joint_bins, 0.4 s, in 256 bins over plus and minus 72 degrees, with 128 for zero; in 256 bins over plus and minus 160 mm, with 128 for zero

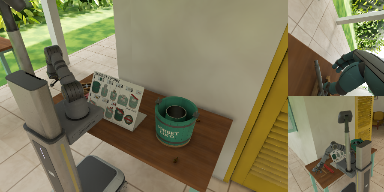R joints -70 48 0 96 -89 35 78, 347 432 798, 47 -33 -82, 54 84 -2, 36, tips 13 15 104, 18 64 105, 3 63 105. Torso joints 524. Base. Camera -534 -837 1700, 69 43 -59, 53 -85 1

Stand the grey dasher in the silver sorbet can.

129 136 130 117 137 134 121 115 128 128 128 128 128 128 128 128 128 128 128 128 128
